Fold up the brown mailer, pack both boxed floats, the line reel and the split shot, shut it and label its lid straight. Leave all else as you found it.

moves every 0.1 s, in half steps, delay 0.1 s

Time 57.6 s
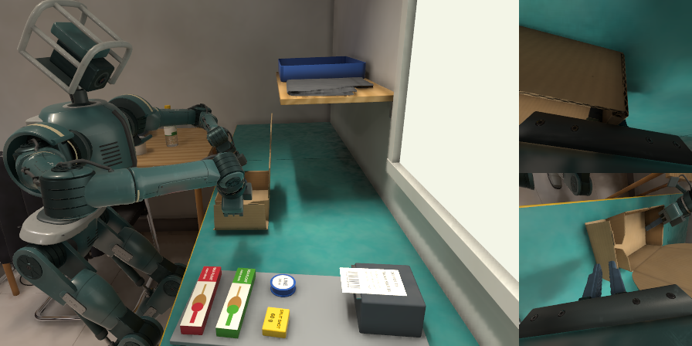C522 R482615471502575566502434575012e416566396 L484635556545589499503500600009e434583627

R501578506
R502572512500500500497
R501550524
R501524536502500500500
R502500540508500498500
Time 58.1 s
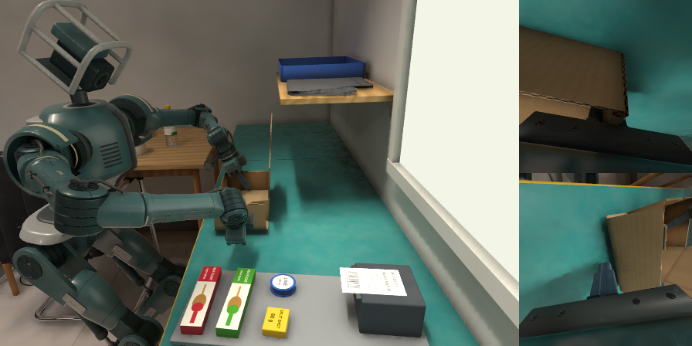C522 R482634474502574567502433574000e419574398 L484635556545590499503500600009e434583627

R502484540516500499500
R501472545527500501500
R499470555535498501500
R503466553536500499500
R502468557534500497500e498556511
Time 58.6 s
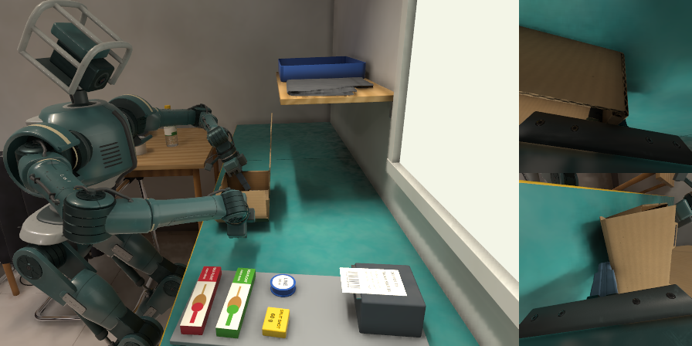C522 R483630485502561579502421561000e420580400 L484635556545590499502500600009e434583627

R502478551526500499500e499560515
R501488536518500500509e499550515
R502488520510500500500e498528509
R502486508504500499520e498510502
R500482508500500500500
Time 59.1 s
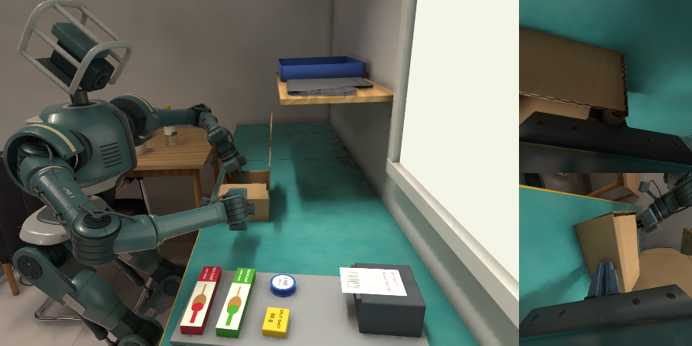C522 R483625496503543590501410543007e420592403 L484635556545590498503501600009e433583627

R499478516496500501512
R499482527488498500500
R497490535480498500509
R494496538474496501500 L499512496
R494502538470496502509
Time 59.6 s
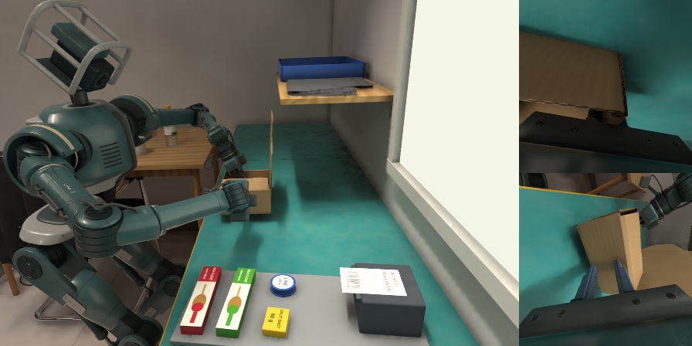C522 R484621497504551586502414551034e422587403 L485635558545589496501504600010e431583629

R492506540468498503500
R491506543466498503510
R491506545466498503500
R488506551468496503507 L497512474508504498504
R487508554474496501500e535458552
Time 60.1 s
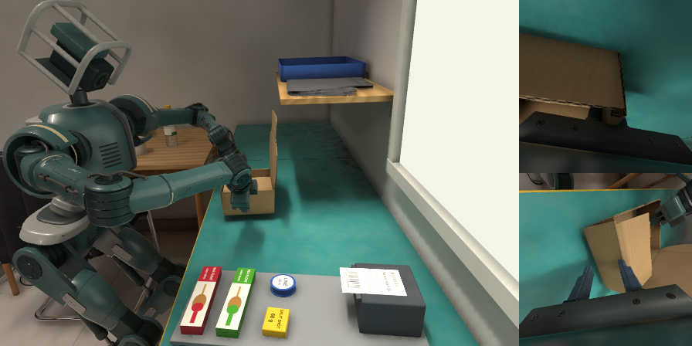C522 R485620497504572569503431572046e429573408 L485635559545589497500503600010e430582630

R487510556482496502500e531468549
R487510556492496502500
R500502502502500500500 L502502500500500500500
R500500502
R503504504502502500495
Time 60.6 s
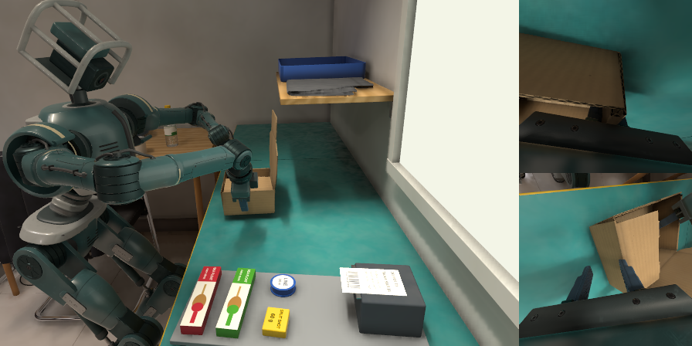C522 R485620497503583555503445583052e431566412 L485635561544590496500505600010e429582631

L501502494502502498504
L499502494
hold
hold
R500498502500500500505 L499510494507504496500
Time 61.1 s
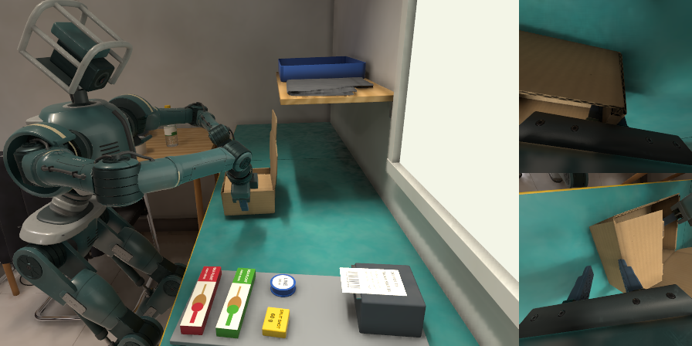C522 R485620497503583556503444583046e431567412 L485635561544590497499504600009e429582631

R500496502 L499518494509504496500
R501492504 L499528494509502496500
R503492504 L499536494
L497538495
R503494504
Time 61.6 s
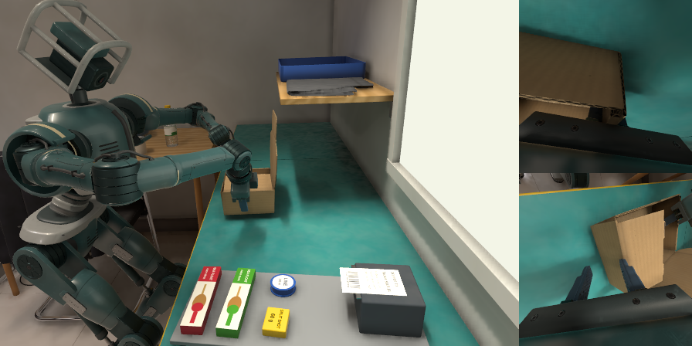C522 R485620497503584555503445584050e431567412 L485635561545589497500503600010e429582631

hold
hold
hold
hold
R505496495506498501500
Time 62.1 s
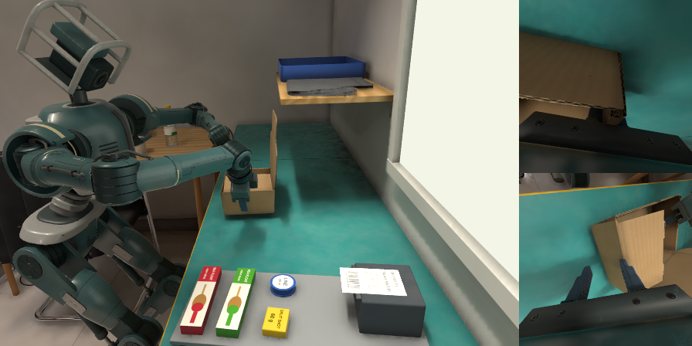C522 R485620497503584555503445584050e431566412 L485635561545589497500503600010e429582631

R507496486508496500500
R510496480509494502500
R512496479509494502503
R508506478507494503500
R507504482506494501500
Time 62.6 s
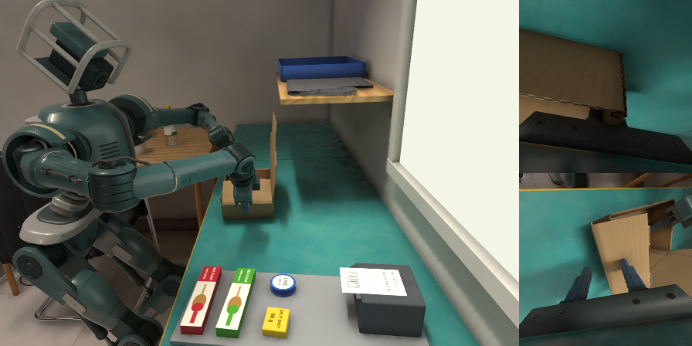C522 R486619494501581559500441581052e430569410 L485636561545589501499499600009e431582629

R506502489
hold
hold
R504502499500500500500
hold
